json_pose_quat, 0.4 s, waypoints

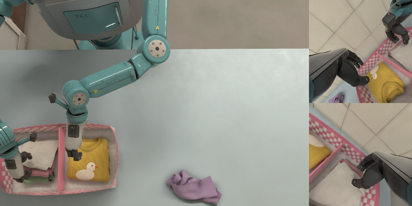R 629 -338 880, -12 6 -99, 96 -26 -13, 38, tips 15 20 124, 21 73 125, 4 73 125. L 609 -131 973, 16 -5 -99, -94 28 -17, 41, tips 15 -19 124, 21 -75 125, 4 -75 125. Base. Camera 769 104 2042, -23 5 -97, 20 98 0
{"right": {"position": [0.629, -0.338, 0.880], "rotation": [0.059, -0.794, -0.605, 0.028], "gripper": 0.038, "thumb": [0.015, 0.020, 0.124], "index": [0.021, 0.073, 0.125], "middle": [0.004, 0.073, 0.125]}, "left": {"position": [0.609, -0.131, 0.973], "rotation": [0.049, -0.595, 0.799, -0.068], "gripper": 0.041, "thumb": [0.015, -0.019, 0.124], "index": [0.021, -0.075, 0.125], "middle": [0.004, -0.075, 0.125]}, "base": [0.000, 0.000, 0.000]}

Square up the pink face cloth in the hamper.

{"right": {"position": [0.628, -0.336, 0.846], "rotation": [0.062, -0.795, -0.603, 0.034], "gripper": 0.037, "middle": [0.004, 0.074, 0.125]}, "left": {"index": [0.022, -0.075, 0.125]}}
